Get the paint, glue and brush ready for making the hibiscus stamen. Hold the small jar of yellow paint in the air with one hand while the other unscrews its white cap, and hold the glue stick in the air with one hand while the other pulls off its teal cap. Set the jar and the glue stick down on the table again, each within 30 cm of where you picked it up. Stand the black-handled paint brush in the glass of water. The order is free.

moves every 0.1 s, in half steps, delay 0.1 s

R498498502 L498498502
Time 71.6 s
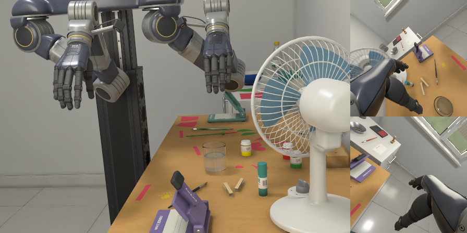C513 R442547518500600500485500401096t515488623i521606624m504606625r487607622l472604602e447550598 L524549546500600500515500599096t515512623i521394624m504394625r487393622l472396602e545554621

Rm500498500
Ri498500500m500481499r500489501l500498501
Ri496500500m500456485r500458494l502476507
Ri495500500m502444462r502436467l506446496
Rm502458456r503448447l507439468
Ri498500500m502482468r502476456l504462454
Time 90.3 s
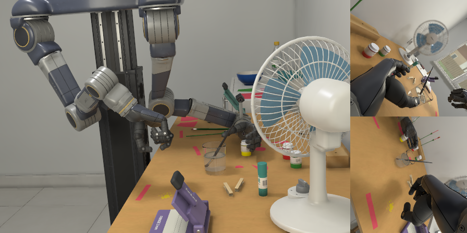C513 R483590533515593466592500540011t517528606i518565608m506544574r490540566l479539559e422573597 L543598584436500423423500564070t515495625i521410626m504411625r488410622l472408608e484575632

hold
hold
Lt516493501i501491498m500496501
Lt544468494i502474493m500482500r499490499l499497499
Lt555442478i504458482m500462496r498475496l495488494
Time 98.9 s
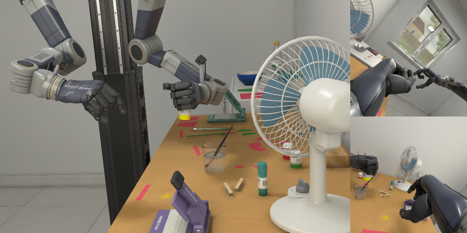C513 R458559517557580518578454457029t515516624i515578625m506544574r490540566l478540559e416526592 L486553546405503469471524593000t535435602i520458564m506460564r490462558l481470564e475527629

R470518485525520484500 L438504459497524495500l497492483
R470518485525520486500 L438506459499524496500r500500501
R470520487525520486500 L440506459498524498500r500501500
R470520487525520486500 L442508460498524498500
R470520487525520486500 L445508462498526498500
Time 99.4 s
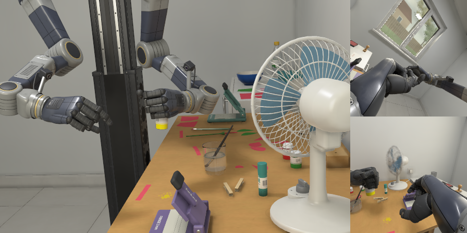C513 R451564513572566523561457433029t515516624i515578625m506544574r490540566l478540559e414526588 L469555535400505492493526596000t535435602i520458564m506460564r490462559l481470564e482531623

R470518485523520486500 L447508465500526500500
R470518485523520486500 L447508467500524500500
R472520487525520486500 L447508467500524498500
R471520489525520486500 L449508467500524498500
R470520487525520486500 L449508467500526500500
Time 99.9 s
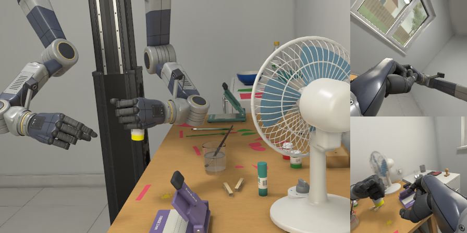C513 R444569509584549521541468414029t515516624i515578625m506544574r490540566l478540559e412526585 L454557526401505516517527595000t535435602i520458564m506460564r490463559l481470564e487535609

R470520487525520486500 L449508467498526500500
R472518487525520484500 L451506467498524498500
R473518489525520486500 L454506472500520498500
R473518489522520488500 L457506477500518498500
R475516492520518487500 L465506480500516500500
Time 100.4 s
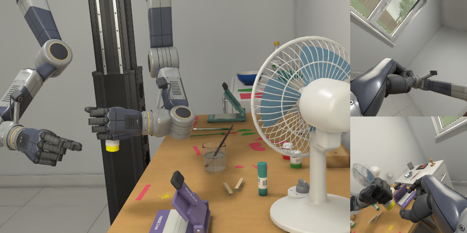C513 R436574504594532514519485403029t515516624i515578625m506544574r490540566l478540559e408526582 L441560518408505539539527588000t535435602i520458564m506460564r490463559l481470564e490535590

R481514493518514489500 L471504481500514500500
R485510495513512492500 L474502484500512500500
R489506496511508496500 L480502488498510498500
R494504501507504497500 L489500496
hold
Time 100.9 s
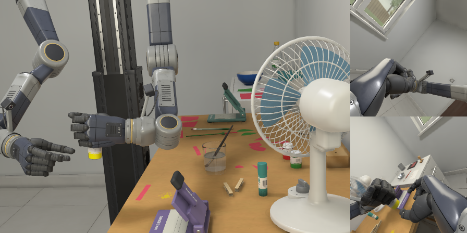C513 R431578502598521506506500400029t515516624i515578625m506544574r490540566l478540559e407526581 L433561513414506551550527582000t535435602i520458564m506460564r490463559l481470564e490532575

hold
hold
hold
hold
R502498502
hold
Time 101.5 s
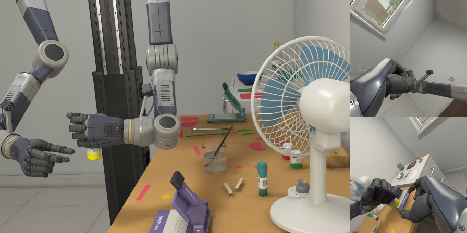C513 R431578502598521505505500400029t515516624i515578625m506544574r490540566l478540559e406526582 L433561513414506551550527582000t535435602i520458564m506460564r490463559l481470564e490532575

hold
Ll497492482
hold
hold
R526498504
R550496506
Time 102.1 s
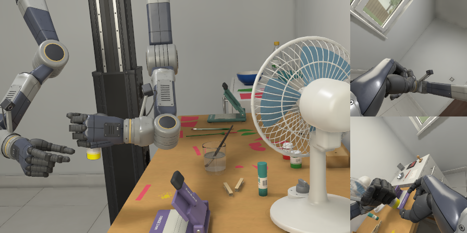C513 R431578502598521505505500400029t515516624i515578625m506544574r490540566l478540559e407526582 L433561513414506551550527582000t535435602i520458564m506460564r490463558l480470564e490532575

R561496508e532496514
R561498508
R554498507
R539498507
R522496504 Ll498491482
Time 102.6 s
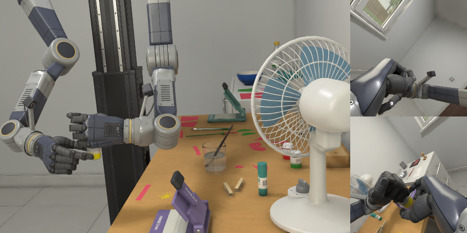C513 R446578503598521505506500400030t515516624i515578625m506544574r490540566l478540559e414525586 L433561513414506551550527582000t535435602i520458564m506460564r490463558l480470564e490533575

L498500502500500500500
R500498502
hold
hold
R502498502t500505500i500496500 Lr500499500
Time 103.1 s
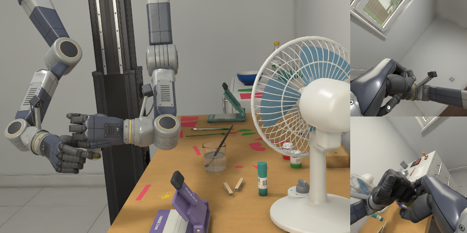C513 R449577503598521505505500400029t515516624i515578625m506544574r490540566l478540559e415525587 L433562513414506551550527582000t535435602i520458564m506460564r490463558l481470564e490533575

R504498503t500506500i500495500
Ri500495500 Ll497491483
Rt500504500i500495500
R502500502t500504500i500495500
R504500503i500495500 Ll496492483
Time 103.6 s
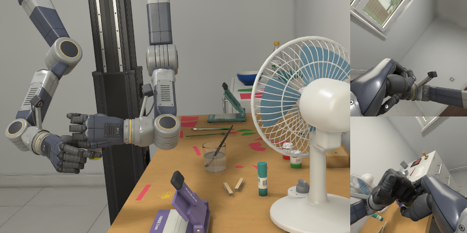C513 R450577503598521505505500400021t515522624i515572625m506544574r490540566l478540559e415525587 L433562513414506551550527582000t535435602i520458564m506460564r490462558l481470564e490533575

R504498503t500504500i500495500
R504498503t500499500i500495500
R504498503i500495500 Ll497491483
R504498503i500495500
R506498503i500495500
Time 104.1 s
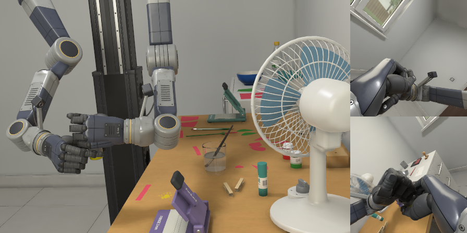C513 R450577503598521505505500400016t515524624i515565625m506544574r490540566l478540559e415525587 L433562513414506551550527582000t535435602i520458564m506460564r490462558l480470564e490533575

Ri500495500
Ri501494500
Rt501510498i502491497
Rt503529491i505475488m500500498r500500498l501500498 Ll497491483
Rt505544480i508462476m500500497r500500497
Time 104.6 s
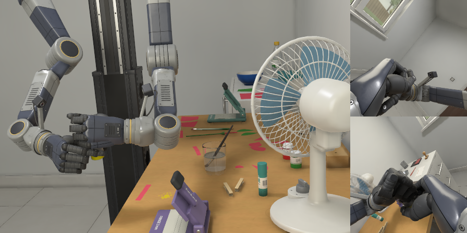C513 R451577503598521505505500400014t515523624i516559626m506544574r490540566l478540559e416525587 L433562513414506550550527582000t535435602i520458564m506460564r490462558l480470564e490533575

Rt505544479i508462476m500500497l501500497
Rt503535486i506470484m500500497r500500497 L500498502l497491483
Rt502531488i505473486m500500497r500500497l500500498
Rl500500498
Rt503530488i505472485m500500497r500500497l500500498
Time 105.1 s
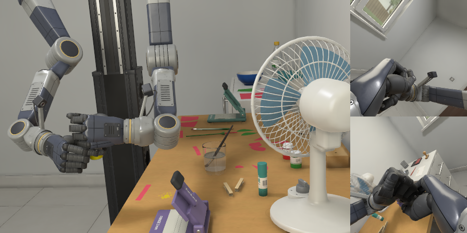C513 R451577503598521506506500400008t515528623i517557624m506545567r490540562l479540556e416525587 L433562513414506551550527582000t535435602i520458564m506460564r490462558l481470564e490533575

Rt505534486i506468482m500500497l500501498
R501498504t506539481i508463476r500501497l500501498 L498500502500500498500
R504498503t506541479i508462474m500500498l500501498 L498502502499498492500
Rr500501498l500501498 L498506502498498488500
Rt506537482i508465478 L498506502496498485500
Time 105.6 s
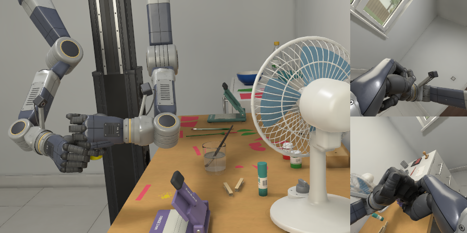C513 R452578503598521505505501400006t515530622i516556624m507545563r490541558l479541553e416525587 L433562513414509550550526582000t535435602i520458564m506460564r490462558l481470564e490533576

Rt505530488i506471485m500500499r500501498l500501498 L498506502496498485500
Rt505531487i506470483 L498506500498498489500r500501500
Rt506535483i507466479r499501499 L500504500497498491500
Rt507539480i509462475r499502500 L500500502499500496500
hold
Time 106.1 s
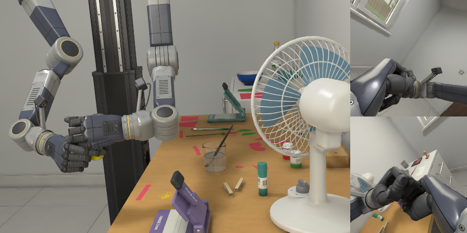C513 R452577503598521506506500400006t514531622i517556624m507545562r490542556l478542550e416525587 L432564513415520548552522583000t535435602i520458564m506460564r490462559l482470564e490534580

R495498503m500500501
L502500500
hold
hold
R498498502498526500500 L494500487500472500500
R498496502498550500500 L490502474498444500500
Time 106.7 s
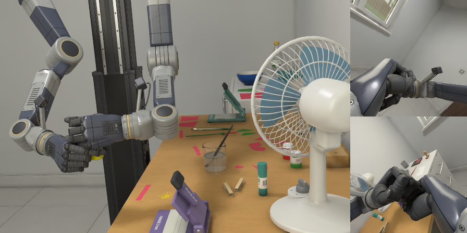C513 R452577503598521506506500400005t514531622i516557624m507546562r490543556l478542550e416525587 L432564513415520549552522582000t535435602i520458564m506460564r490462559l482470564e491534579

R497494506498560500500e564486580 L492502472498430500500
R495494505498568500500 L496500465500422500500r500500501
R495498505500566500500t506539480i508466478l500500501 L502502462500426502500
R495500505500558502500 L510506465502438502500
R495500503500552502500 L512506467502444502500
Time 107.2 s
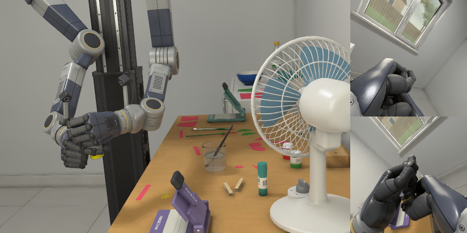C513 R452577501588520457456500410004t519531622i517552622m507547561r490543556l478542550e432520603 L429564503402521494499523597000t535435602i520458564m506460564r490463559l482473556e491536602

R493500505500538500500 L508508479502462502500l496488491
R493498507500520500500 L505506493502482502500l497488492
Ll497487492
Ll497487493
Rt501539480m500498501 Lr500500499l497494496
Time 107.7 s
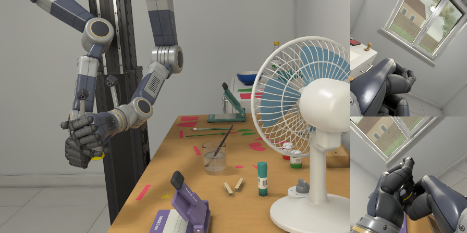C513 R452578501576521438437500422004t520531622i517552623m506547562r490544556l478542551e440513603 L430564498407521469474522594000t535435602i520458564m506460564r490463559l482472558e493535607

Lt499503503i500504506m500500501l497493497
Lt499515513i500505529m500502514r500502505l498496501
Lt491544524i501483555m499484546r499500531l498496515
Lt486559520i503443555m499456557r497467560l495478542
Lt485553510i502436534m499436544r495439556l492443546
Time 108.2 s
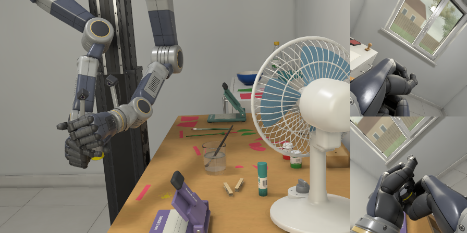C513 R451578501576521438437500423004t520531622i517552623m506547561r490544556l478542551e440513602 L430564498408521468473522594000t534452616i520464592m506462582r490466568l482472563e493535607

L500502500t488538498i499458507m499448517r498432529l491432529
Rt499539480i507469479 Lt492521496i498483497r500458504l493440501
Li499491497m500489499r501482497l498478495
Ll500493497
Rt498535484i506473484r500500499l501500500 Lt498503499l500498499
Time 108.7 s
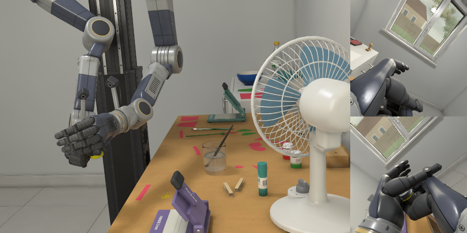C513 R451577501574521436435500424003t520531622i517551622m506546560r490544556l478542551e440512603 L431565497408520467472522593096t516511624i521398625m504396625r488396622l472398603e493535607

Rt496528489i504480489 Lr500499500
Rt496527489 Ll500498499
R498498502500496500500t496528488 L499492504500504502500t499494501i500512501m500508500r500509500l500506503
R500498502498490502500 L499480506500508502500t499488502i500517502m500512500r500512500l500509505
R498498502495482503500 L501472508501516504500t499488501i500514501m500512500r500512500
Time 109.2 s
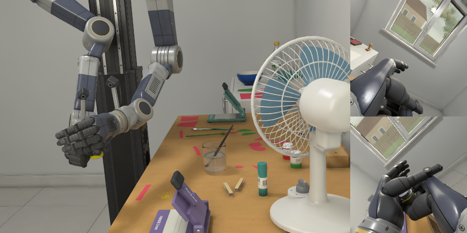C513 R451577501575520437436500423004t518530622i517551622m506546560r490543556l478542551e440513603 L431564497407520469473521594095t515509624i521401625m504398625r487398622l472400604e493535607

R498498502493476503500 L504480513503524505500t500489500m500510500r500505500l500507503
R496500499493472503500 L504492515503530507500t500491501i500504500m500502500r500506500
R498500500493470503500 L503496517505532507500t500499500i501500500m500502500r500503500
R496498499493468503500t498531487i504478488 L503496517505534507500t500492500i500504500m500502500r500503500
R498498502491468503500t498529488i504480489 L503496517505534507500t501477498i500512500m500508500
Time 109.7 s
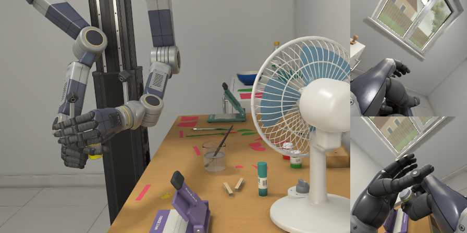C513 R451577501586520454454494411004t518530622i517551622m506546560r490543556l478542551e432520603 L432560501402516491494518598070t515495625i521412626m504408625r488409621l472409609e491536604

R498498502491470503500t498531487i504478488 L504494515505534507500t500500499i499500500m500501500
R500498502493470503500t498529488i503480489 L504494515505534507500t500508500i500495500m499500500
R500498502493470503500 L501494516505534507500m500498500
R500498500493470503500t499530488i503480490 L501494516505534507500t500506500
R498498500493474503500 L503494517505532507500
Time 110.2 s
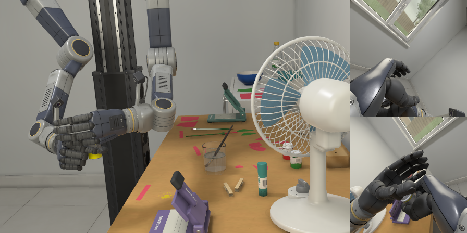C513 R452577502596520480482486403004t517530623i518551622m506546560r490543556l478542551e421525595 L433559506403509523524513596068t515494625i521412626m504411625r488410621l472409609e489536592

R500498500493478503500t499532486i503478488 L501494516505532505500
R502496500495482503500t501536483i505474484 L499496520505530505500
R502494500496484501500t502540480i506471481 L499498518505526505500
R502494500498488502500t503541478i506470480 L497506516505522505500l498503501
L496520511504514503500
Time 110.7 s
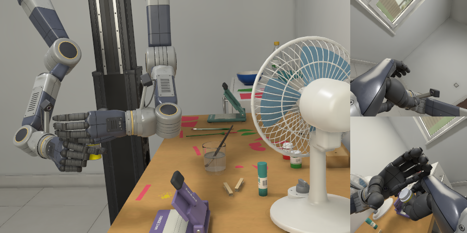C513 R452578502598521498502482402004t516530623i518551622m506546560r490543556l478542551e414526586 L434557511413502549548512587069t515496625i521411626m504411625r488410621l474407608e489534580

R502492498498498502500t502541479 L494524509502508500500l496502501
hold
L495512507
Ll491498500
L495510507l490497500
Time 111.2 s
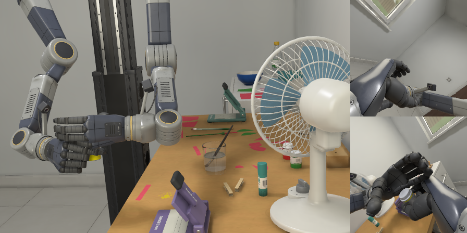C513 R451578503598520500504482402004t517530623i518551622m506546560r490543556l478542551e412525584 L435560512416501554554513583069t515496625i521411626m504411625r488410621l479411609e489532574

R505488497501498506500 L495512507l489497500
R505488497509498510500 L494516509l488497499
R506488499512498510500 L492518511504500501500l487497499
R506488499512498512500 L491520515l486498500
R507486497508498512500 L491520517l485498499
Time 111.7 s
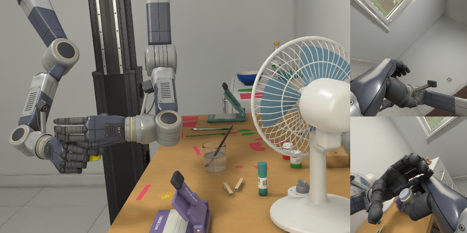C513 R451578503598521502505490401004t517530623i518551622m506546560r490543556l478542551e413526586 L434560512416501554553515583069t515496625i521411626m504411625r488408621l479409608e489532574

Rt504540480i507469478 L491520517l484498500
L489520514508504499500
Ll483500500
Ll482500500
Ll482501500
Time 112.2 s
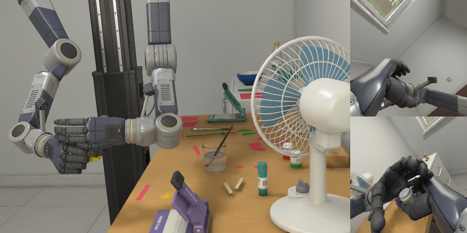C513 R451579503598522503504496400003t519530623i518550622m506546560r490543556l478542551e414526588 L434561512416501554553517583069t515496625i521411626m504411625r488407621l478406607e489532574

L491516515l481501500
hold
Ll481501499
L490514512
L492508511
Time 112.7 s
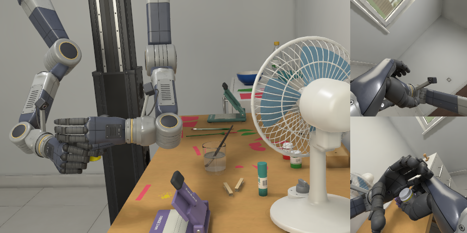C513 R451579504598522503504496400003t519530623i518550622m506546559r490543556l478542551e414526588 L435561512416501554553517583069t515496625i521411626m504411625r488408621l477406608e489532574

L492506511l482501499
Ll483501499
Ll485501499
hold
Ll485501499
Li500514500m500514500r500514500l489501500
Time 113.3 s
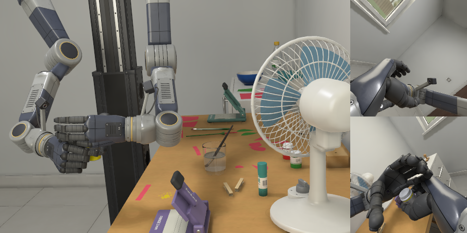C513 R451579503597522503504495400003t519530623i518550622m506546559r490543556l478542551e414526588 L435560512416501554553516583069t515496625i521411626m504411625r488409621l475407608e489532574

Li501513501m499512502r498515501l486513503
Li502520498m499519496r498519498l485522504
Li501520496m500519494r499519496l485522504
Li500519495m501518493r500518495l487521502
Li498518494m501517492r501517493l490520500
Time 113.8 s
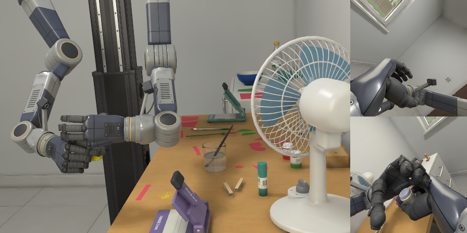C513 R452578503597522503504494400003t519530623i518550622m506546559r490543556l478542551e415526588 L434560513416500555554516582042t515496625i522439623m504438621r487437618l475431613e489532574

Li498517492m501516490r502516492
Li498517491m501515490r502516491
Li499514491m501513491r502514490l491505499
Li499509492m501509494r502513489
Lr502511488
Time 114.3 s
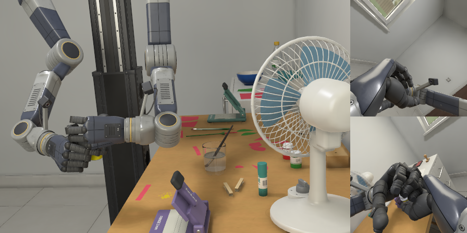C513 R452578504597524503504494400003t519530623i518550622m506546559r490543556l478542551e415526589 L434560512416500554554515583020t515496625i520462611m505459608r489458606l474438613e489532574

Lr501508490
Lr501504492
L496504511
L498494510
L499490508r500500499l491504499
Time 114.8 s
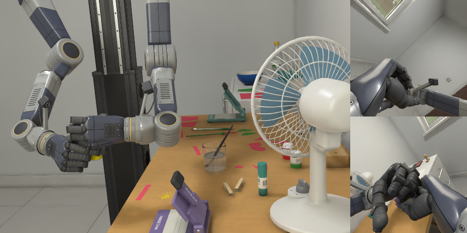C513 R452578503597525503504493400003t519530623i518550622m506546559r490543556l478542551e415526589 L434560512416500554554515583017t515496625i520465607m506462606r491468593l473438613e489532574

hold
hold
Ll494503499
hold
hold
L501502506
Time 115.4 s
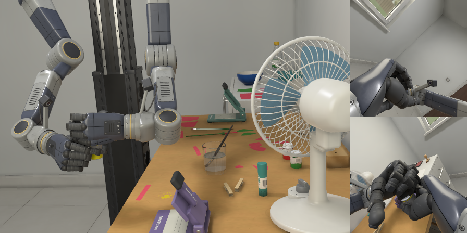C513 R452578503597526503505493400003t519530623i518550622m506546559r490543556l478542551e416526590 L434558512416500555554514583017t515496625i520465607m506462606r491468592l468440613e489532575

L506498501
L508498499l495503499
L508498499l495503499
L504500501
hold
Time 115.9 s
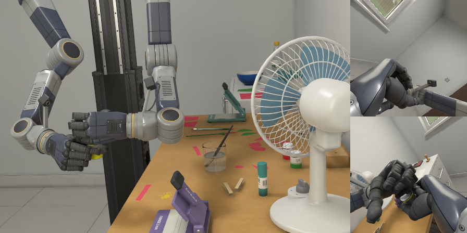C513 R452578503597526504505493400003t519530623i518550622m506546559r490543556l478542551e416526589 L436557511417499555555514583017t515496625i520465607m506462606r491468592l466442613e489532574

Ll496501499
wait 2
R496494497 L496498499500486498500
L495496495500472498500
L495494495502466500500
Rt500534485i505474484m500500503 L497492493502468500500
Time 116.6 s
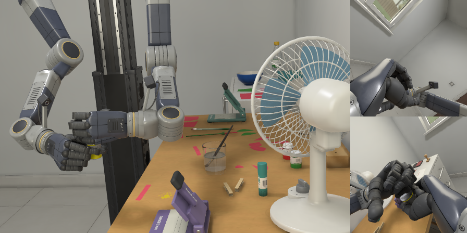C513 R452577503597526504506494400003t519530623i518550622m506546559r490543556l478542551e415526589 L435557510412500547547513587017t515496625i520465607m506462606r491468592l466444612e489534579

Rt500528489i504480489 L499494496500478500500l494495500
hold
Ri504479488
hold
hold
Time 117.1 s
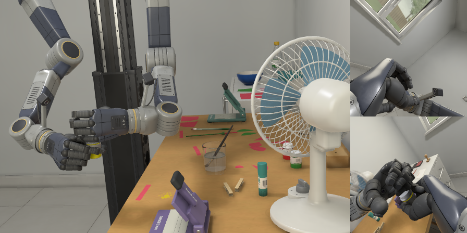C513 R452577503596526504506494400004t519530623i517551622m506546560r490543556l478542551e415526588 L435556508406499533532513594017t515496625i520465607m506462606r491468592l463443612e488535587

hold
hold
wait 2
L499500504
hold
hold
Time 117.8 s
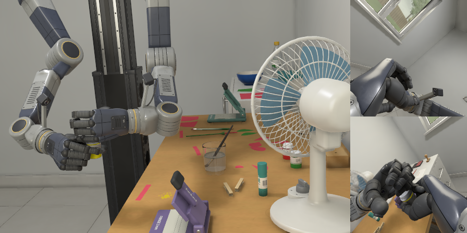C513 R452577503596526504506494400004t519530623i517551622m506546560r490543556l478542551e415526588 L435556508405499533532513594017t515496625i520465607m506462606r491468592l463442612e488535587

hold
Ll493492499
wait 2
Ll495494499
Ll495494499
Ll495493499
Rt500532486i505475484m500499503
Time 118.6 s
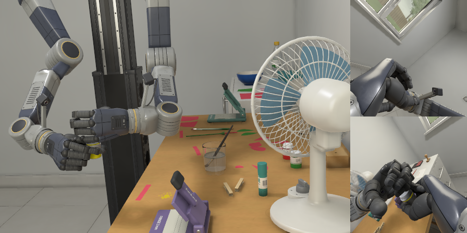C513 R452577502597526504506494400004t519530623i517551622m506546560r490543556l478542551e415526588 L435556508405499533532513594017t515496625i520465607m506462606r491468592l460438613e488535588

Rt501536483i506471481
Rt502540480i507468478
Ri507469478
hold
hold
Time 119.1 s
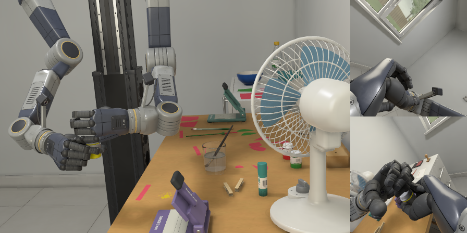C513 R452577502597526505506494400003t519530622i518550621m506546559r490543556l478542551e415526588 L435556508405499533532513594017t515496625i520465607m506462606r491468592l460437613e488535588

L503494496
L507488493
L507478493
L503474496
Rt500534485i505474484m500500503 L500482500
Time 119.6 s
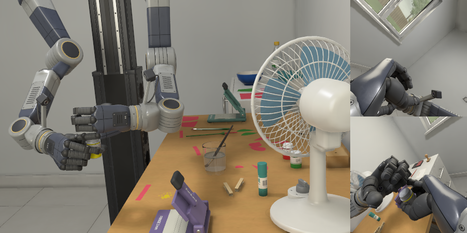C513 R452577503597526505506494400003t519530622i518550621m506546559r490543556l478542551e415526588 L436553507405499532532513594017t515496625i520465607m506462606r491468592l458435613e489535587

Rt499528489i504480489 L497492504
hold
Ri504479488
Ll496491498
Ll499498499
